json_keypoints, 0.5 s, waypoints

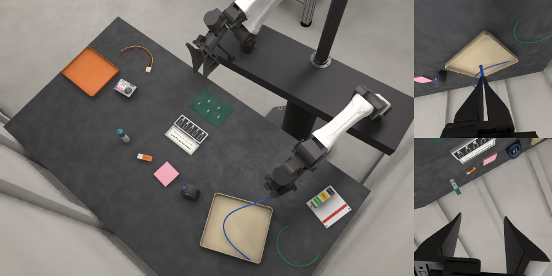R 345 -331 1016, 97 -4 -26, 18 83 53, 75. L 580 152 974, 60 -19 -78, 35 94 4, 3. Camera 879 232 2269, -24 -29 -93, -57 81 -10
{"right": {"points": [228.8, -326.0, 1046.7, 336.1, -370.7, 990.7, 353.2, -292.0, 1041.1]}, "left": {"points": [508.1, 174.6, 1067.8, 583.5, 162.7, 974.5, 575.6, 141.5, 973.6]}}

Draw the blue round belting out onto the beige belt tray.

{"right": {"points": [228.8, -326.1, 1046.8, 336.1, -370.7, 990.7, 353.1, -291.9, 1041.1]}, "left": {"points": [529.1, 189.1, 1035.9, 599.5, 160.1, 942.6, 586.8, 144.9, 939.9]}}
